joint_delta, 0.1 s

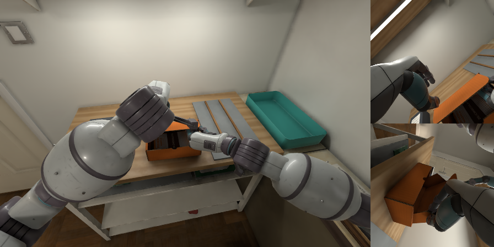R joints 43 54 -35 128 14 -24 -38, 692 -153 129, 96 -3 -28, 5 100 8, 0, tips 22 40 153, 30 57 153, 6 60 154. L joints 76 22 -51 131 1 -100 44, 680 -14 255, 47 7 -88, -87 18 -45, 40, tips 22 -27 153, 30 -88 154, 6 -88 154. Torso joints 417. Base. Head -11 42. Camera 225 -16 595, 73 -14 -67, -19 -98 0

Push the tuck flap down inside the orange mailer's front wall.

R499500499497501502500500t507517495i499489495m500495497 L481460511471481472549500t500500500i500501500m500500500 T501 B500500500 E499500
